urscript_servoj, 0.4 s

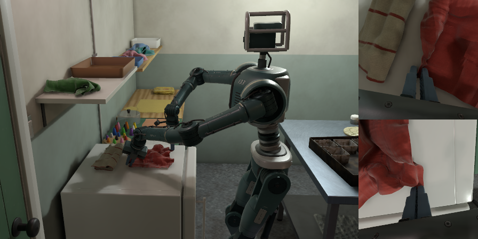R joints 87 34 -115 98 84 -64 62, 446 -146 33, 0 1 -100, 6 -100 -1, 1. L joints 68 14 -86 55 70 -47 -41, 642 38 25, 39 -31 -87, -92 -15 -36, 8. Torso joints 467. Base. Camera 291 1581 773, 6 -95 -32, -100 -7 0
servoj([1.5242, 0.5897, -1.9993, 1.7062, 1.4664, -1.1194, 1.0907]) # right
rq_move(252) # right
servoj([1.1850, 0.2463, -1.4975, 0.9684, 1.2213, -0.8212, -0.7188]) # left
rq_move(236) # left
set_torso([0.467])
set_base([0.000, 0.000, 0.0000])

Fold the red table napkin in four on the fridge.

servoj([1.5262, 0.6561, -2.0130, 1.7724, 1.4346, -1.1117, 1.1174]) # right
rq_move(255) # right
rq_move(243) # left
set_base([0.000, 0.000, -0.0002])
